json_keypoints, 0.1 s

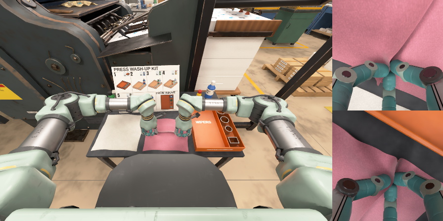R 442 -91 17, -3 0 -100, -100 3 3, 5, tips 0 -4 144, 9 11 148, -8 10 147. L 445 92 17, -3 0 -100, -53 -85 1, 4, tips 0 12 147, 5 -4 142, -11 -3 147. Base. Head 0 48. Camera 105 0 599, 66 0 -75, 0 -100 0
{"right": {"points": [446.0, -91.3, 136.6, 454.8, -91.7, 16.3, 429.9, -91.1, 17.1], "thumb": [0.0, -4.1, 143.6], "index": [9.3, 10.8, 147.7], "middle": [-8.3, 10.0, 147.2]}, "left": {"points": [448.3, 91.6, 136.8, 438.6, 81.7, 17.0, 451.1, 101.9, 16.7], "thumb": [0.0, 11.8, 147.2], "index": [5.5, -3.7, 142.3], "middle": [-10.6, -3.4, 147.0]}, "base": [0.0, 0.0, 0.000], "head": [0.001, 0.839]}

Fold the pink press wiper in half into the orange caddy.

{"right": {"points": [445.1, -90.2, 150.3, 453.1, -90.7, 30.0, 429.4, -90.1, 30.8], "thumb": [0.0, 9.1, 135.1], "index": [8.8, 5.2, 146.7], "middle": [-8.8, 5.2, 146.7]}, "left": {"points": [448.3, 90.5, 150.5, 439.4, 82.0, 30.7, 450.2, 99.5, 30.4], "thumb": [0.0, 9.9, 146.4], "index": [-4.6, 2.4, 135.5], "middle": [-8.4, -5.1, 146.6]}, "base": [0.0, -0.1, 0.000], "head": [0.001, 0.838]}
